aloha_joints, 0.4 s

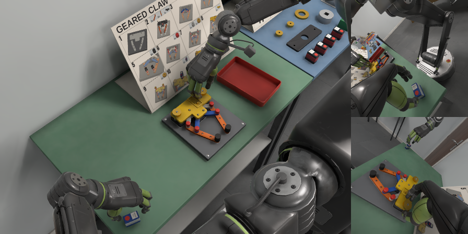R joints 90 35 -112 95 117 -39 -48, 448 -57 65, -1 -1 -100, 0 100 -1, 31, tips 15 23 124, 24 70 125, 6 70 125, -10 40 66, -22 39 60. L joints 71 83 -92 102 122 -75 -102, 306 362 62, -2 0 -100, 35 94 0, 50, tips 15 -14 124, 24 -79 125, 6 -79 125, -10 -40 66, -21 -39 60. Torso joints 381. Base. Camera 16 492 915, 40 -40 -82, -70 -71 0
[1.233, 1.451, -1.601, 1.788, 2.123, -1.303, -1.772, 0.52, 0.015, -0.014, 0.124, 0.024, -0.079, 0.125, 0.006, -0.079, 0.125, -0.010, -0.040, 0.066, -0.021, -0.039, 0.060, 1.575, 0.609, -1.962, 1.650, 2.049, -0.678, -0.843, 0.33, 0.015, 0.023, 0.124, 0.024, 0.070, 0.125, 0.006, 0.070, 0.125, -0.010, 0.040, 0.066, -0.022, 0.039, 0.060, 0.381, 0.000, 0.000, 0.000]

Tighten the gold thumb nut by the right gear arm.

[1.230, 1.449, -1.603, 1.786, 2.122, -1.299, -1.775, 0.52, 0.015, -0.014, 0.124, 0.023, -0.079, 0.125, 0.006, -0.079, 0.125, -0.010, -0.040, 0.066, -0.021, -0.039, 0.060, 1.453, 0.429, -1.784, 1.302, 2.215, -1.236, -1.588, 0.33, 0.015, 0.023, 0.124, 0.024, 0.070, 0.125, 0.006, 0.070, 0.125, -0.010, 0.040, 0.066, -0.021, 0.039, 0.060, 0.383, 0.000, 0.000, 0.000]
